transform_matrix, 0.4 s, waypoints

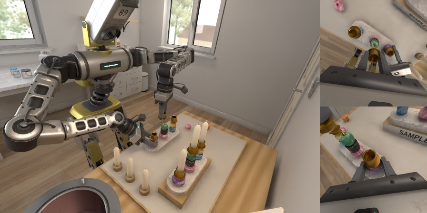R 409 -5 869, 52 60 -61, 76 -65 0, 45. L 396 68 983, 0 1 -100, 31 -95 -1, 28. Base. Camera 782 -468 1372, -53 70 -47, 77 63 7
right matrix: 0.395 0.759 0.517 0.409 0.461 -0.651 0.603 -0.005 0.794 0.000 -0.608 0.869; gripper: 0.045
left matrix: 0.951 0.308 -0.001 0.396 0.308 -0.951 0.006 0.068 0.001 -0.006 -1.000 0.983; gripper: 0.028
base: 0.000 0.000 0.000

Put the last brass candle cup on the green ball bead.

right matrix: 0.398 0.758 0.516 0.409 0.463 -0.652 0.600 -0.005 0.792 0.000 -0.611 0.868; gripper: 0.035
left matrix: 0.951 0.309 0.000 0.409 0.309 -0.951 0.000 0.072 0.000 0.000 -1.000 0.979; gripper: 0.000
